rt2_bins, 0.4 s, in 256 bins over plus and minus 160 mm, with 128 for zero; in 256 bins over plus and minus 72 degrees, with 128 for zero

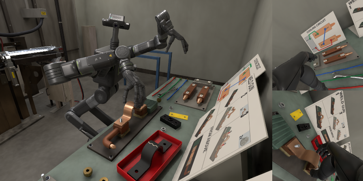R 355 -521 112, -15 -46 -88, 96 -26 -3, 58, tips 15 11 124, 21 84 125, 4 83 126, -12 81 122, -27 83 109. L 502 -45 266, 0 0 -100, -100 0 0, 96, tips 15 12 123, 21 -106 124, 4 -106 125, -13 -107 122, -28 -104 102. Base. Camera 538 -1095 437, -25 88 -40, 96 28 1

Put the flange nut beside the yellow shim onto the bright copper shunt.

0 130 132 136 128 128 128 102 128 128 128 128 127 128 128 128 128 128 128 128 127 130 128 128 128 128 128 128 128 0 128 128 128 128 128 128 128 128 128 128 128 128 128 128 128 128 128 128
